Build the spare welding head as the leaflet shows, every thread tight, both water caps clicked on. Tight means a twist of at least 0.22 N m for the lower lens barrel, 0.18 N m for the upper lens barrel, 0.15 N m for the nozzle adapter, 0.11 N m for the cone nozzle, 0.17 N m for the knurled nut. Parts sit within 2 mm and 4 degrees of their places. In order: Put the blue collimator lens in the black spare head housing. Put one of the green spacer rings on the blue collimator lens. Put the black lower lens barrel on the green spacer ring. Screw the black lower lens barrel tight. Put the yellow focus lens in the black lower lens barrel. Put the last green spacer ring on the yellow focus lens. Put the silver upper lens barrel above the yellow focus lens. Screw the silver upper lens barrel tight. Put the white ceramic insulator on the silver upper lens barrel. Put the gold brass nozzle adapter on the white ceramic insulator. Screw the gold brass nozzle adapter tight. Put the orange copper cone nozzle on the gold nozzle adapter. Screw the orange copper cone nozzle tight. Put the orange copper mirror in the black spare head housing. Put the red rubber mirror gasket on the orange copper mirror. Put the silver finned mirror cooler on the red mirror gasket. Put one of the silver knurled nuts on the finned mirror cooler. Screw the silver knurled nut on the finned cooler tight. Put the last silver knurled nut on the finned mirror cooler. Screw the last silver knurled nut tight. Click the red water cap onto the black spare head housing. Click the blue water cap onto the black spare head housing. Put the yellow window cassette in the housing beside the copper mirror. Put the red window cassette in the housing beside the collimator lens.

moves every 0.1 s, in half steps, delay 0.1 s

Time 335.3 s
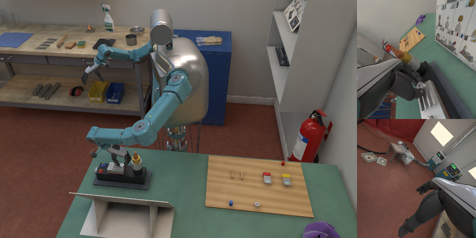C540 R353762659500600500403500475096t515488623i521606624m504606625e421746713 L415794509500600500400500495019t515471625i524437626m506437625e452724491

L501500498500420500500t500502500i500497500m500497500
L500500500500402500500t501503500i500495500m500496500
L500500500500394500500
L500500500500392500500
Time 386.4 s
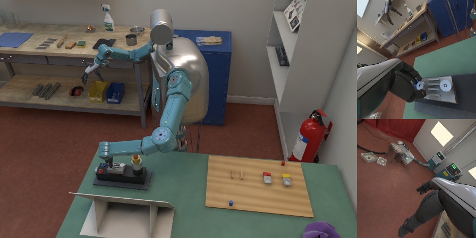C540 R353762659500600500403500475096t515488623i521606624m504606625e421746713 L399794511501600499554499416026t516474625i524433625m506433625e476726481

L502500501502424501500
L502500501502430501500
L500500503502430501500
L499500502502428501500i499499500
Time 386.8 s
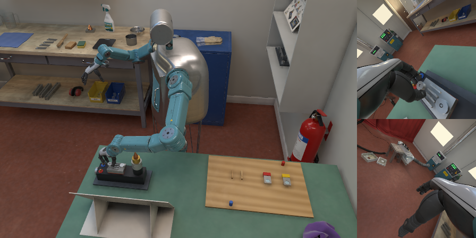C540 R353762659500600500403500475096t515488623i521606624m504606625e421746713 L399794511501600499591499459027t515474625i524433625m506432625e484722479

L498500499499428502500
L498500499499418502500
L498498499499404502500
L497498500499396502500
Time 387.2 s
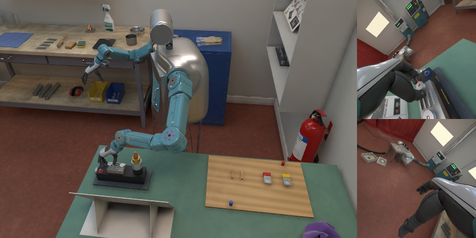C540 R353762659500600500403500475096t515488623i521606624m504606625e421746713 L399794511501600500599499512027t515474625i523432625m506432625e485726480

L497500500500392500500
L500502500500392500500
L500502500498394499500
L502502501497420498500
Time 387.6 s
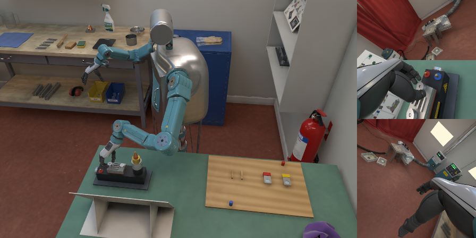C540 R353762659500600500403500475096t515488623i521606624m504606625e421746713 L398794511499600501562500578027t515474625i523432625m506432625e475739488

L502502501497462498500
hold
L500500500
L499500502501500498500t500498500
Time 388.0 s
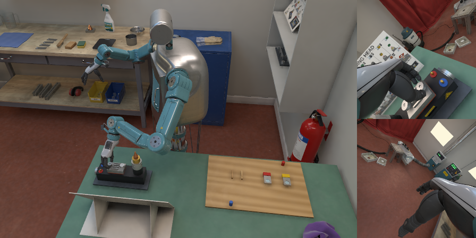C540 R353762659500600500403500475096t515488623i521606624m504606625e421746713 L399794511500600500531501595027t515474625i523432625m506432625e468745494

L499500502501502498500t500494500i500505500m500504500
L500500500500506500500
L502500501500512500500t500494500i500505500m500504500
L501502498500516500500t500500499i500505500m500504500
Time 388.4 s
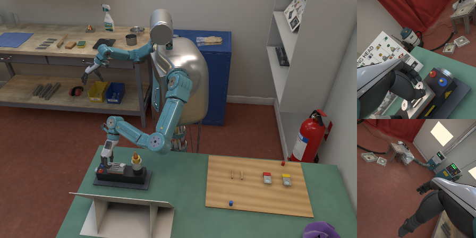C540 R353762659500600500403500475096t515488623i521606624m504606625e421746713 L399794511500600500532500595021t515471625i523435625m506435625e468745494

L501502498500538500500i500505500m500504500e524476473
L501502498500570500500t500493498i500501499m500501499
L500500500500592500500t501486497i500503499m500501499
L502500501503602500500t501481495i499505497m500503498
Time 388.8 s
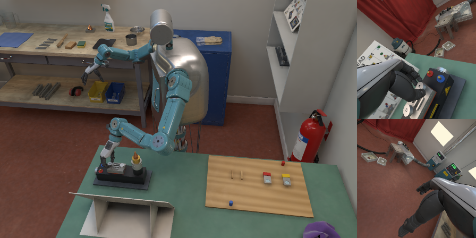C540 R353762659500600500403500475096t515488623i521606624m504606625e421746713 L399795511500600499559500581018t515471624i524438626m506439625e473740489

L500500500503606500500i499507498
L498500499502608501500t500485496m500505498
L498498499502598501500t500486496e521440476
L498498499502582501500
